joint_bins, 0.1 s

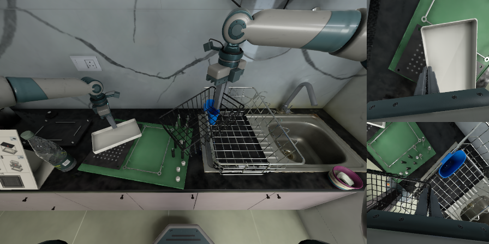R joints 111 34 -96 109 108 -90 38, 553 -138 1196, 0 0 -100, 58 -82 0, 5. L joints 99 49 -121 85 99 -66 -29, 655 402 960, 0 -1 -100, -88 -48 0, 2. Torso joints 804. Base. Head 0 46. Camera 138 1 1530, 69 0 -72, 0 -100 0

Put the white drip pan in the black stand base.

128 128 128 128 128 128 128 0 126 128 130 120 130 127 112 0 128 128 128 128 128 128
